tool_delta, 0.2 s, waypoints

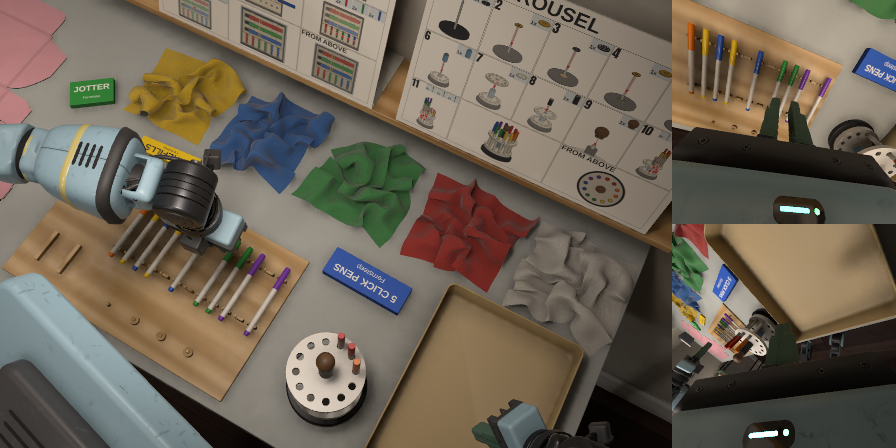R 201 993 141, -39 86 34, 44 50 -75, 0. L -186 1019 435, 4 99 10, 92 1 -40, 14. Base. Camera 1163, 0 91 42, 100 0 0

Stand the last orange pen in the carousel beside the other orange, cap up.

R500500500500500500501 L517452520501482503500 B500500500
